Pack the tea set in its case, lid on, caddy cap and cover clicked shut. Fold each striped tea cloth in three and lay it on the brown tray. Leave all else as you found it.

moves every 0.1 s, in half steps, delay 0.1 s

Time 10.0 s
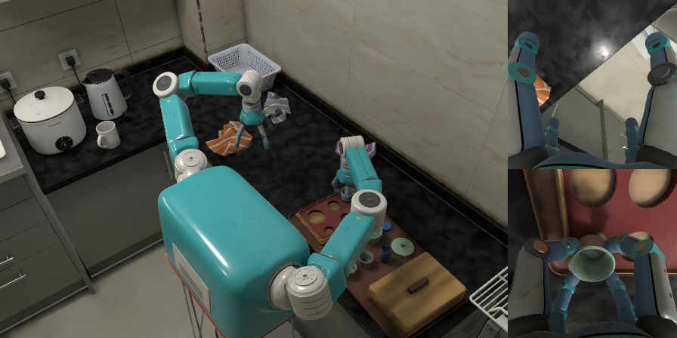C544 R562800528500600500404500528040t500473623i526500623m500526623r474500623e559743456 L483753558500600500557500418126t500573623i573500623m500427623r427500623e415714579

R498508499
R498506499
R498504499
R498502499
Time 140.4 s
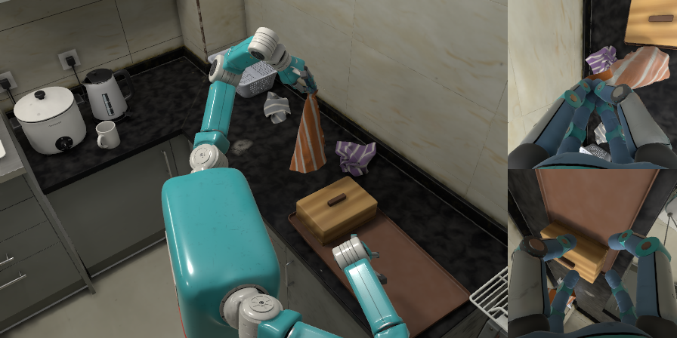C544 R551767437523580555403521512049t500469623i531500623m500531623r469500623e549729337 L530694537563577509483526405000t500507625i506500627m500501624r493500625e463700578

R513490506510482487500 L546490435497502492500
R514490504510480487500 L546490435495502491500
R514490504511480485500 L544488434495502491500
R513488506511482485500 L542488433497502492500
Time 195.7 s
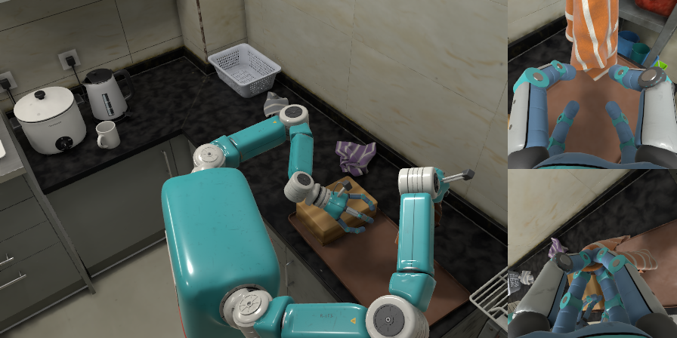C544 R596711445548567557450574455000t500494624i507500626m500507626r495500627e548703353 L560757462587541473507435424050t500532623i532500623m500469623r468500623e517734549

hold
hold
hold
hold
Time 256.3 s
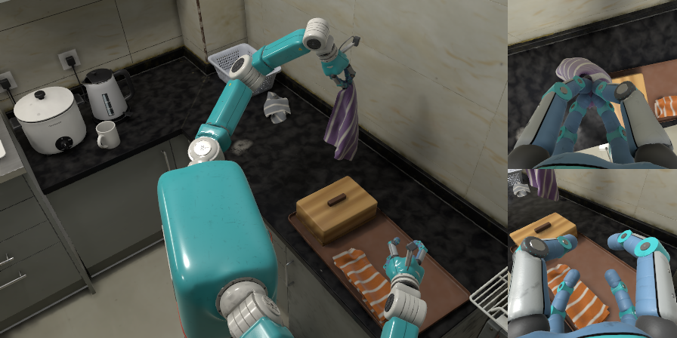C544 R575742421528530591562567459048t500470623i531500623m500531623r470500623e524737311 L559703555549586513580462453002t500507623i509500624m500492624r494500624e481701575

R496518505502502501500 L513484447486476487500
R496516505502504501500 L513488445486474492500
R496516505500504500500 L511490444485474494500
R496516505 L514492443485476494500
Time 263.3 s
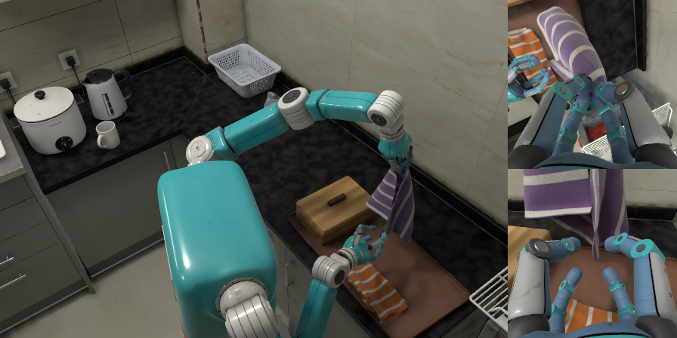C544 R569774457574521564535569437040t500474623i527500624m500526623r473500623e500812378 L582718475531595508546477586001t500507623i509500624m500492624r493500624e517696516

R503498503t500504500i496500500m500496500r504500500
R510498507t500508497i489500496m500490496r510500496
R517500512t500503500i496500500m500497500r503500500
R521500516t500508497i488500495m500489496r511500496
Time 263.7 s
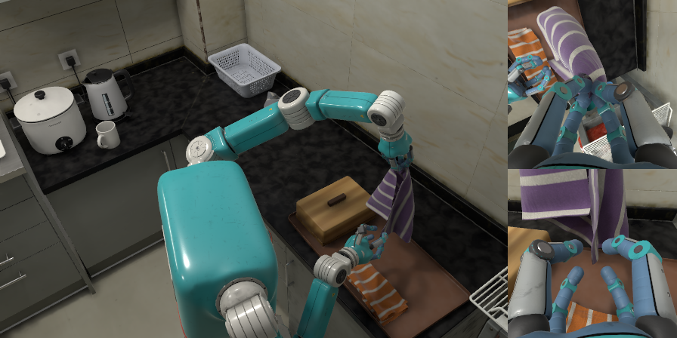C544 R570774458574521564535569437029t500479622i521500622m500521622r479500622e501811379 L582718475531595508546477586001t500506623i509500624m500492624r493500624e517696517

R523500517t500514494i480500490m500481491r519500491
R521502516t500498501i503500501m500503501r497500501
R517500512m500509504r491500504
R512498507t500490504i514500506m500513506r487500506
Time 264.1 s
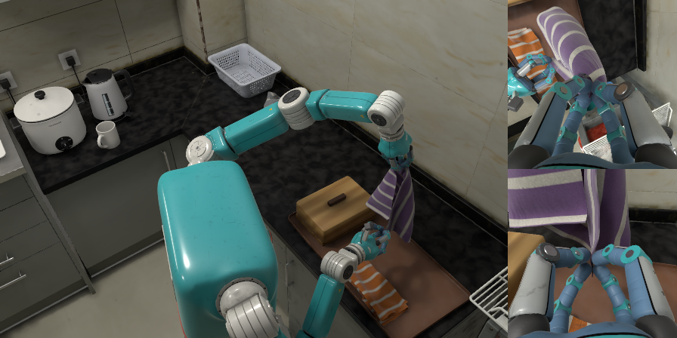C544 R576775462574521564535570437016t500485621i512500619m500513619r487500619e504810382 L582718475531595508546477586001t500506623i509500624m500492624r493500624e517696517

R505500504e509496500
Rr498500501
R498496499m500501500
hold
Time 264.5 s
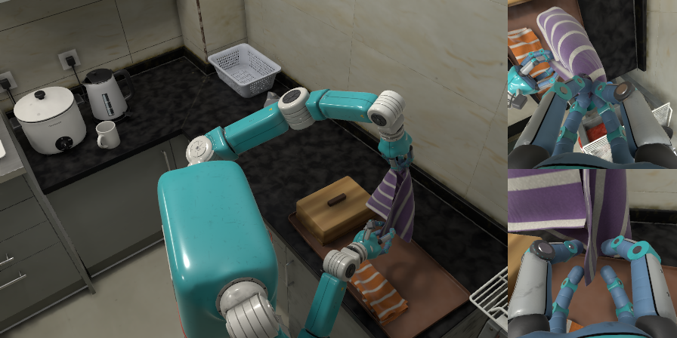C544 R577776462574521564535570437032t500478623i522500623m500523623r477500623e506810382 L582718475531595508546477586001t500507623i509500624m500492624r493500624e517696517

hold
hold
hold
hold
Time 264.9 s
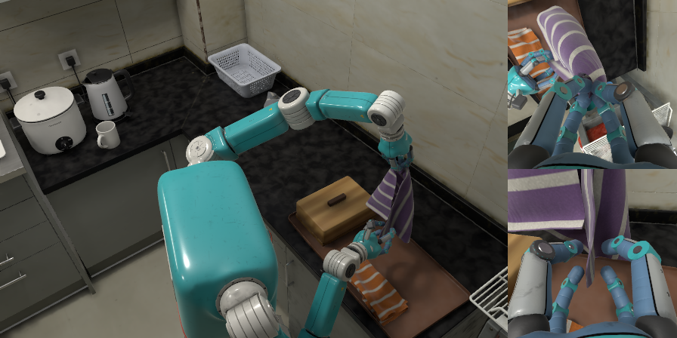C544 R577775462574521564535570437032t500478623i522500623m500523623r477500623e506810382 L582718475531595508546477586001t500506623i509500624m500492624r493500624e517696517

hold
hold
hold
hold
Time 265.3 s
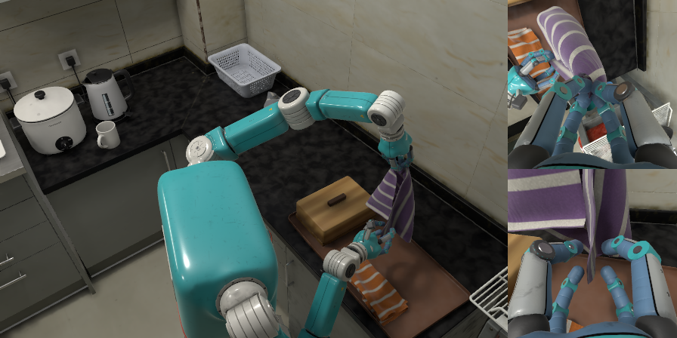C544 R577775462574521564535570437032t500478623i522500623m500523623r477500623e506810382 L582718475531595508546477586001t500507623i509500624m500492624r493500624e517696516

hold
hold
hold
hold
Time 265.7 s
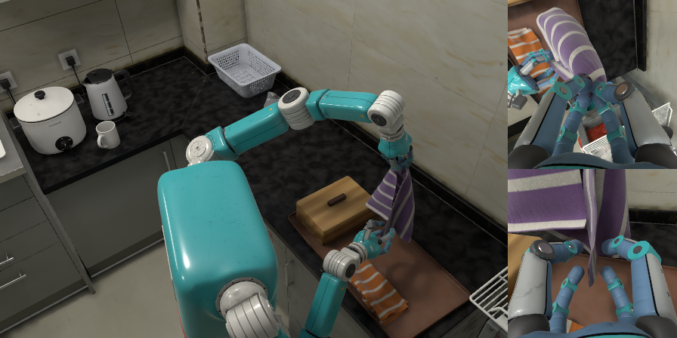C544 R577775462574521564535570437032t500478623i522500623m500523623r477500623e506810382 L582718475531595508546477586001t500507623i509500624m500492624r493500624e517696516

hold
hold
hold
hold
hold
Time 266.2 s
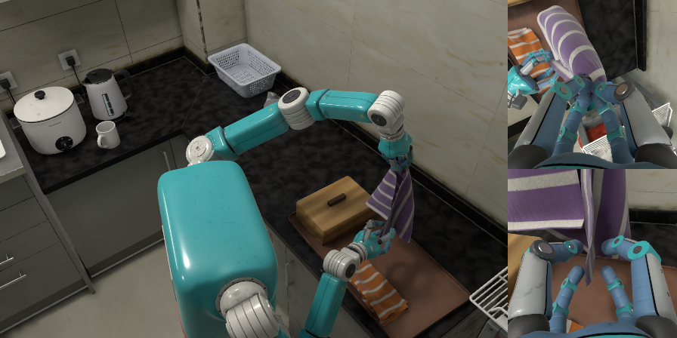C544 R577775462574521564535570437032t500478623i522500623m500523623r477500623e506810382 L582718475531595508546477586001t500507623i509500624m500492624r493500624e517696516

hold
hold
Rt500505500i495500500m500495500r506500500
R501496498
Rt500505500i495500500m500495500r506500500
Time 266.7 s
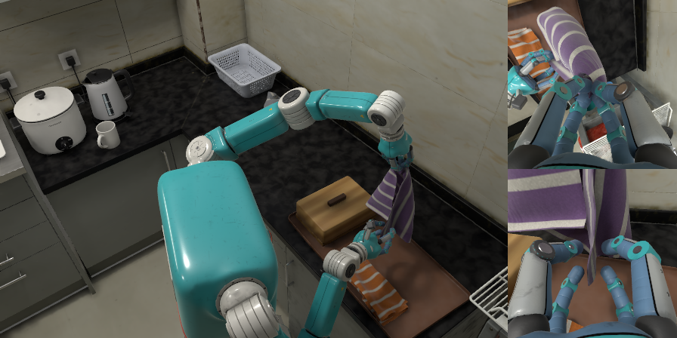C544 R577775462574521564535570437031t500478623i522500623m500522623r478500623e506810382 L582718475531595508546477586001t500507623i509500624m500492624r493500624e517696516

R501494498t500505500i495500500m500494500r506500500
Rt500505500i495500500m500494500r506500500
Rt500505500i495500500m500494500r506500500
Rt500505500i495500500m500494500r506500500
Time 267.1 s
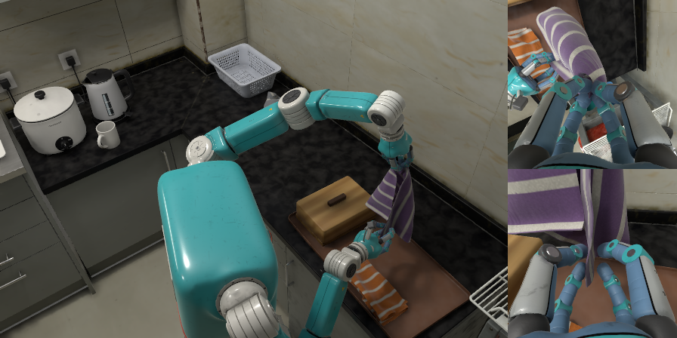C544 R577775462574521564535570437018t500485623i516500623m500516624r485500624e506809382 L582718475531595508546477586001t500507623i509500624m500492624r493500624e517696516

Rt500505500i495500500m500494500r506500500
Rt500505500i494500500m500494499r507500499
Rt500505500i494500500m500494499r507500499
Rt500505500i494500499m500493499r508500501
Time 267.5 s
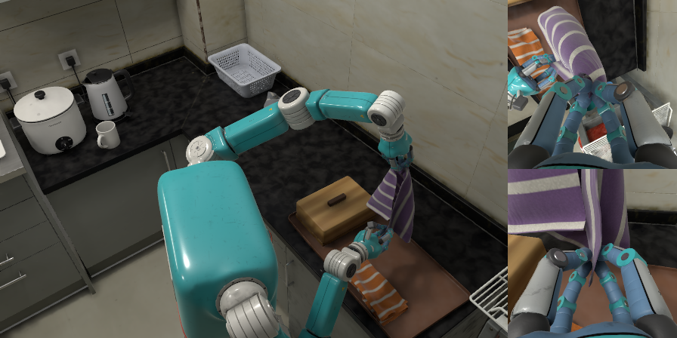C544 R577775462574521564535570437006t500491623i511500624m500510624r491500624e506809382 L582718475531595508546477586001t500507623i509500624m500492624r493500624e517696516

Rt500506499i492500499m500493499r509500501
Rt500508499i490500501m500490501r510500499
Rt500509498m500489499
Rt500507497i491500495m500489497r511500496
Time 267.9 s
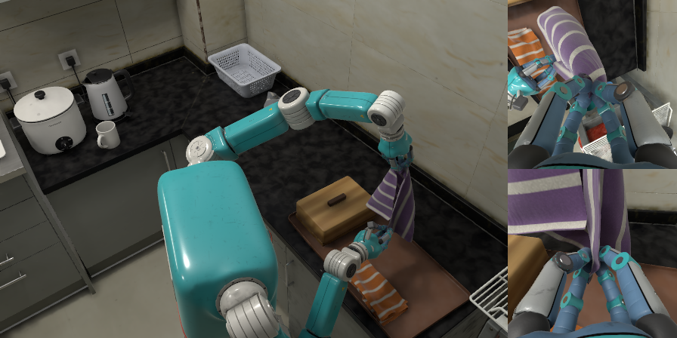C544 R577775462574521564535570437004t500492626i509500627m500509627r492500628e506809382 L582718475531595508546477586001t500507623i509500624m500492624r493500624e517696516

Rt500521486i465500478m500465479r535500478
Rt500533472i449500455m500449455r551500454
Rt500538463i444500438m500444436r556500435
Rt500537464m500445437r555500436
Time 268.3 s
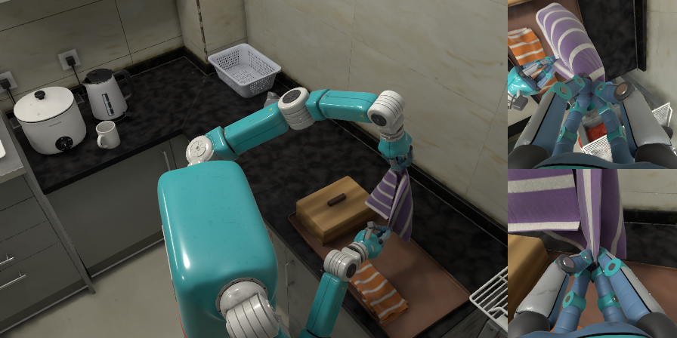C544 R577775462574521564535570437000t500495625i508500628m500506628r493500628e506809382 L582718475531595508546477586001t500507623i509500624m500492624r493500624e517696516

Rt500536465
hold
hold
hold
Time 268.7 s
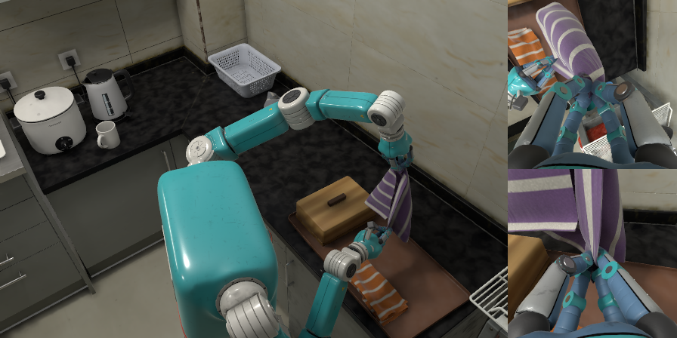C544 R577775462574521564535570437000t500496624i508500628m500506628r493500628e506809382 L582718475531595508546477586001t500506623i509500624m500492624r493500624e517696516

hold
hold
hold
hold
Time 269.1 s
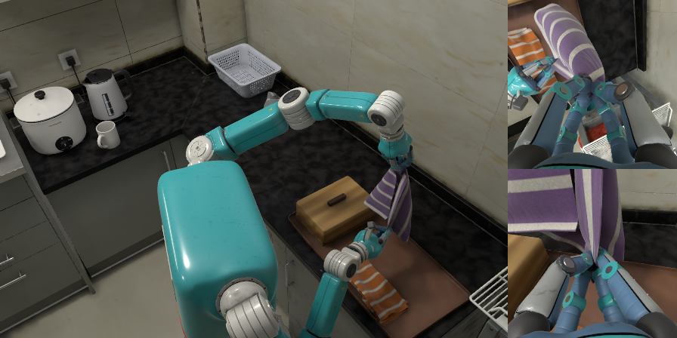C544 R577775462574521564535570437000t500496624i508500628m500506628r493500628e506809382 L582718475531595508546477586001t500506623i509500624m500492624r493500624e517696516

hold
hold
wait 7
R504494495496500498500 L500496500501502498500
R509490489490500498500 L501494503503506499500
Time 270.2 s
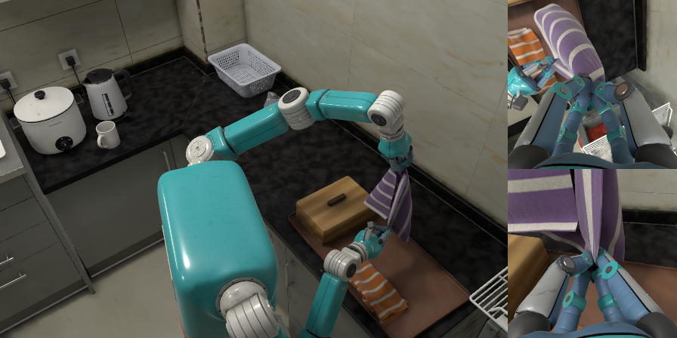C544 R577775462574521564535570437000t500496624i508500628m500506628r493500628e506809382 L582718475531595508546477586001t500506623i509500624m500492624r493500624e517696516

R515486485486498498500 L503494503504510502500
R520482480482496496500 L503494503504514502500
R526476474478496495500 L504494506506516501500
R532472472475496493500e564466473 L505492509507520499500
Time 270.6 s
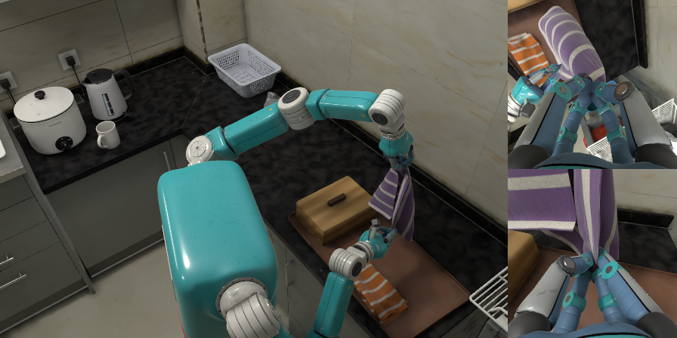C544 R581773459573526563537562431000t500497623i508500628m500506628r493500628e513807380 L583718476532594508553475581001t500507623i509500624m500492624r493500624e517696516

R534472471472494494500 L508492508509522500500
R535470470472492494500t500534467 L508494508508522501500
R536468472470492493500 L506496507508524501500
R535468474469492495500 L507496510508524501500
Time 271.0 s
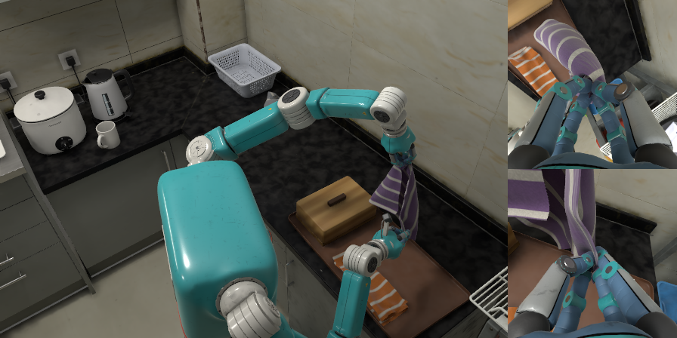C544 R588767452572535560543545422000t500498623i508500628m500506628r493500628e527798374 L585717478533594509565471570001t500507623i509500624m500492624r493500624e517695516

R535468474469490495500 L507498510509524500500
R535468474472488494500 L506500507509524500500
R534468478472488494500 L508502508509524500500
R533470480471488496500e544440480 L507506510510522502500
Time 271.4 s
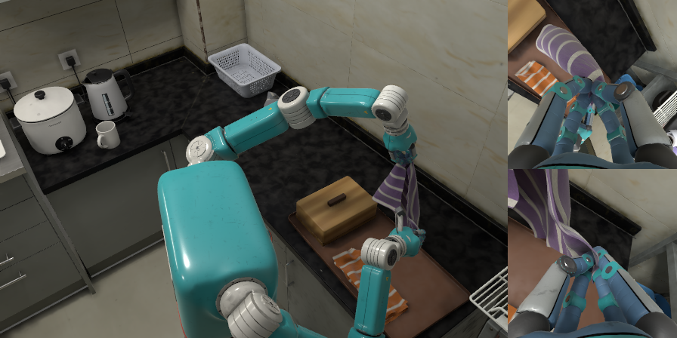C544 R596761447569546556550525417000t500498623i508500628m500506628r493500628e539787369 L587717480535593509576467555001t500507623i509500624m500492624r493500624e517696517

R533470480471488496500 L507508510510522502500m500544449
R532472481471488496500 L508510508509524500500
R531472485473486497500 L508512508509524500500
R532472488473484497500 L507514510511524500500
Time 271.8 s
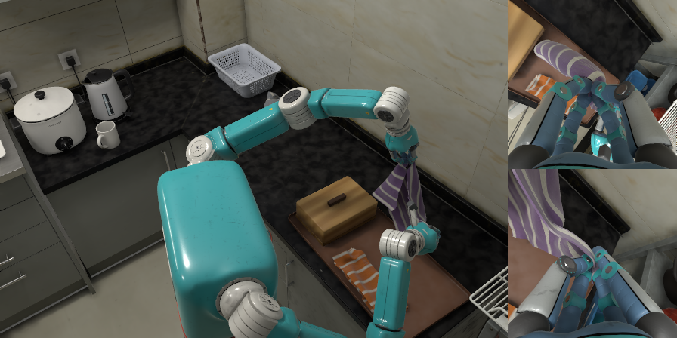C544 R604755442566556551558506419000t500498623i508500628m500506628r493500628e548774366 L589719482535593509585464539001t500506623i509500624m500492624r493500624e517697518

R532474488473484497500i444500437 L507518510510524502500
R529476489473484497500 L507522510508524501500
R528476491472484499500 L508524508509524500500
R529476493474484500500t500533467 L506524507511524500500
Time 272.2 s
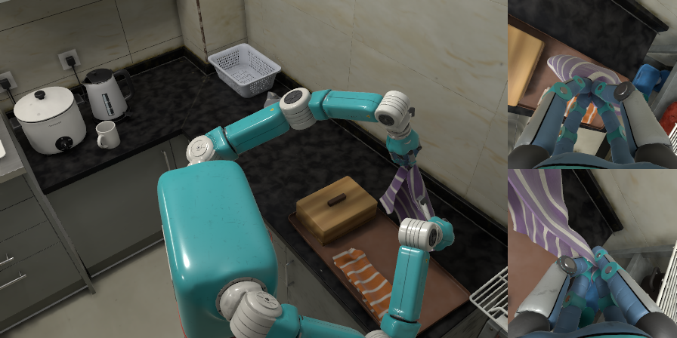C544 R611750439561565546567489427000t500498623i508500628m500506628r493500628e553763366 L591724484536593509590462520001t500506623i509500624m500492624r493500624e518699521

R528478497474482500500 L506526507511524500500i456500449
R525480498474482500500 L507530510510522502500
R526480500477480498500 L507532510510522502500
R525482502476480500500 L508532508509524500500
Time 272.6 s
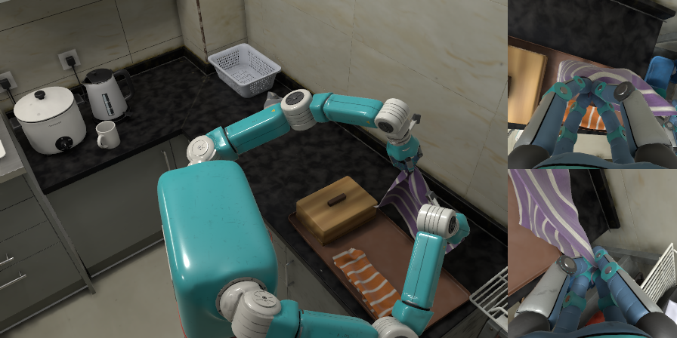C544 R617746438555574540576476440000t500498623i508500628m500506628r493500628e558751369 L593731486537592510593462501001t500506623i509500624m500492624r493500624e519703524

R523482503478480501500 L507534510509524500500
R519482506478482501500 L507532510508522501500
R517484505482484501500 L506528507508518501500
R514488504485486500500 L503522503508514501500
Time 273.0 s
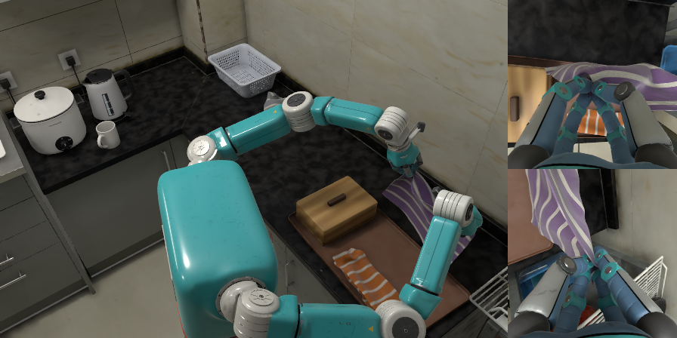C544 R623743439548581534584468457000t500498623i508500628m500506628r493500628e560741374 L595739488539592510591463483001t500507623i509500624m500492624r493500624e520707527

R510490502489488500500 L500516504506512501500
R505490502493492501500 L501512503503508499500
R502494501 L501504503500504500500
R500496500
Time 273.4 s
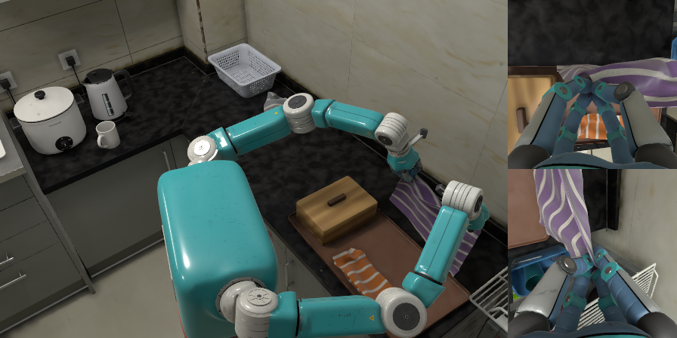C544 R625741439545584531588465467000t500498623i508500628m500506628r493500628e560736378 L596743489539591510589464473001t500506623i509500624m500492624r493500624e520709528

hold
hold
hold
hold
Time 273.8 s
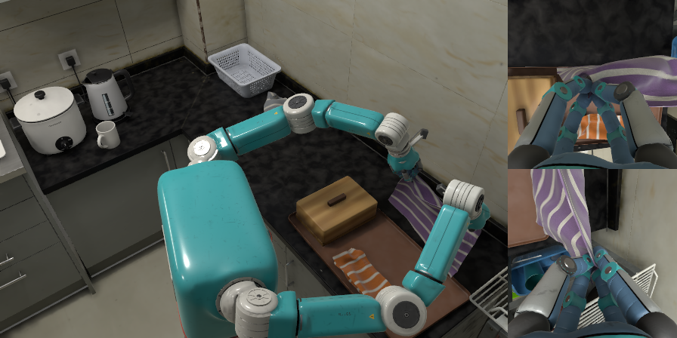C544 R626741439545584531588465467000t500498623i508500628m500506628r493500628e560736378 L596743489539592510589465473001t500506623i509500624m500492624r493500624e520710528

hold
hold
hold
hold
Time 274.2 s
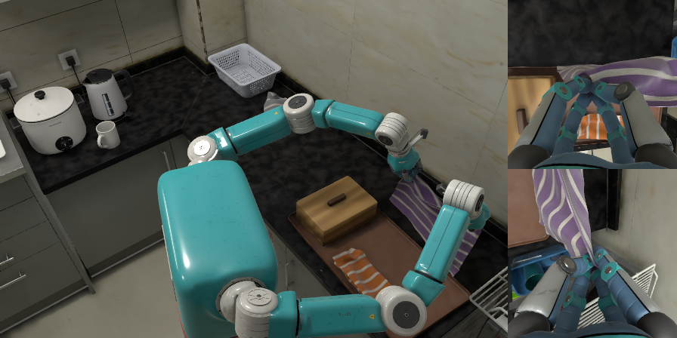C544 R626741439545584531588465467000t500498623i508500628m500506628r493500628e560736378 L596743489539592510589465473001t500506623i509500624m500492624r493500624e520710528

hold
hold
hold
hold
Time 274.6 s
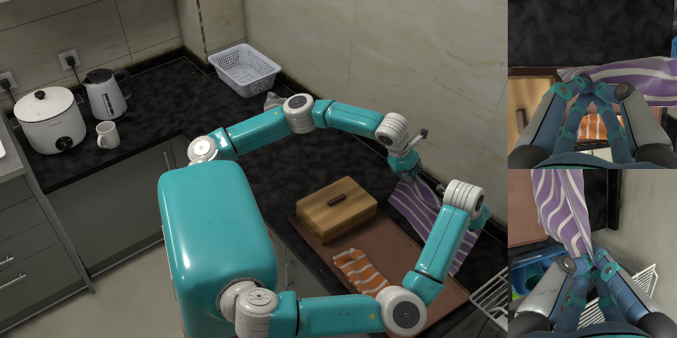C544 R626741439545584531588465467000t500498623i508500628m500506628r493500628e560736378 L596743489539592510589465473001t500506623i509500624m500492624r493500624e520710528

hold
hold
hold
hold
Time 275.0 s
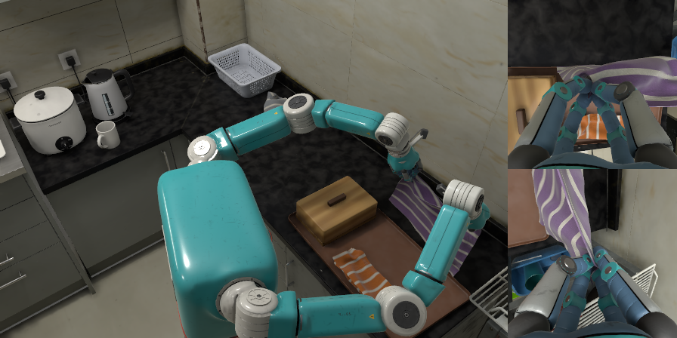C544 R626741439545584531588465467000t500498623i508500628m500506628r493500628e560736378 L596743489539592510589465473001t500506623i509500624m500492624r493500624e520710528

hold
hold
R498500499 L496504498
R496506498 L497514497
R494512499 L497522497
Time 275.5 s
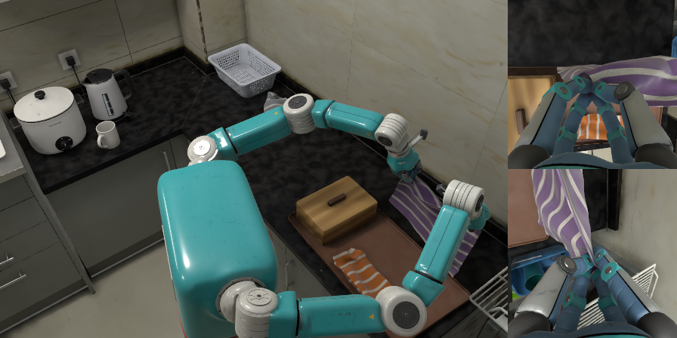C544 R625742439545584531588465467000t500498623i508500628m500506628r493500628e560736378 L596744488539592510589465473001t500506623i509500624m500492624r493500624e520710528

R494514499 L495530496
R495518498 L495536498
R493522497 L495540498
R493528497 L493540495
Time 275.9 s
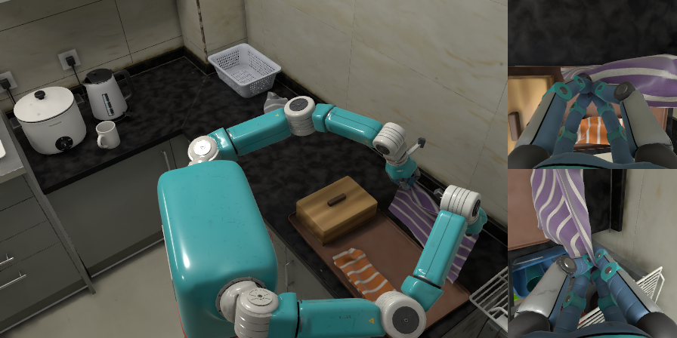C544 R625746439545584531588465467000t500498623i508500628m500506628r493500628e560739377 L596752488539591510589465473001t500506623i509500624m500492624r493500624e521713530

R491534496 L492540494
R485534494 L486538492
R481534489 L481534489
R474528484497500501500 L473528486501500503500
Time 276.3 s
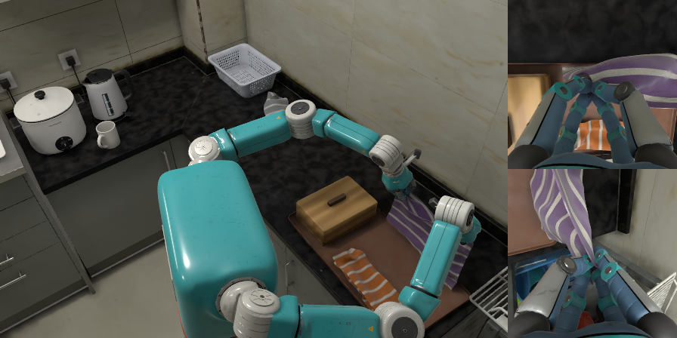C544 R622754438545584531588465467000t500498623i508500628m500506628r493500628e559745374 L594761487539592510589465473001t500506623i509500624m500492624r493500624e521718532

R470524483 L470526483500502504500
R469522482498498504500 L469522482498502504500
R467524481498498505500e493518471 L469522482498500505500
R467522481 L468524484499500506500
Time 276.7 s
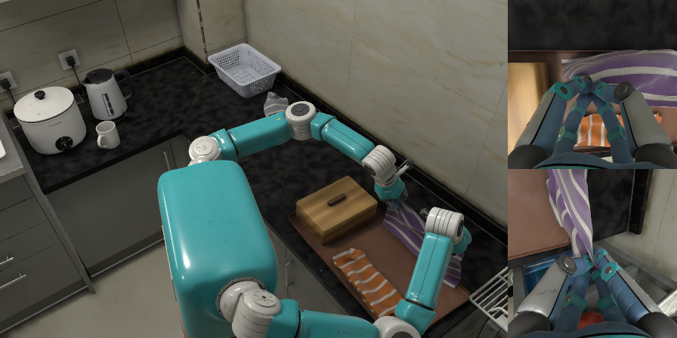C544 R616760434543585530589467468000t500498623i508500628m500506628r493500628e558751369 L587767483537593509590467472001t500506623i509500624m500492624r493500624e521721534

R467522481497500503500 L467524481499500506500
R469522482496500505500 L469522482
R469522482 L469522482498500504500
R470520485498500504500 L470520483498500505500
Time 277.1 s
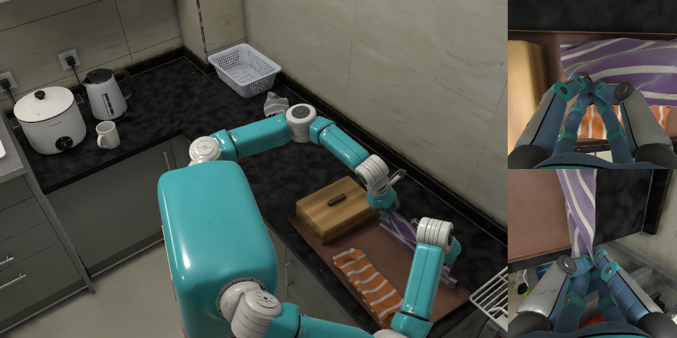C544 R609766430541587528590468469000t500498623i508500628m500506628r493500628e556755363 L581773479533594509591470473001t500506623i509500624m500492624r493500624e521723534

R473518486498500504500 L474518484498500505500
R479514489 L479514489
R484508491499500502500 L484508491501502503500
L491502496
